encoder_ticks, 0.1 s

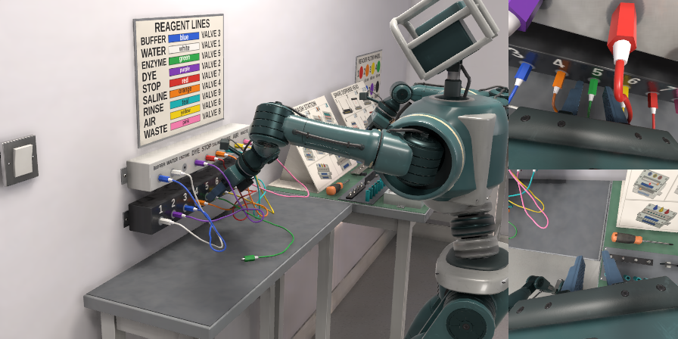R joints 86 108 -79 130 94 -60 3, 367 -396 1042, 53 19 -82, 34 -94 0, 31. L joints 102 17 -119 89 51 -57 94, 628 63 970, 73 1 -69, 2 -100 0, 35. Torso joints 403. Base. Camera -234 1564 1516, 43 -86 -26, -90 -45 1
3030,3280,1146,3528,3116,1361,2081,31,3214,2242,692,3060,2625,1401,3115,35,403,0,0,2048

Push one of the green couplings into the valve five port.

3030,3280,1146,3528,3115,1361,2081,31,3215,2243,693,3061,2628,1400,3114,35,403,0,0,2048
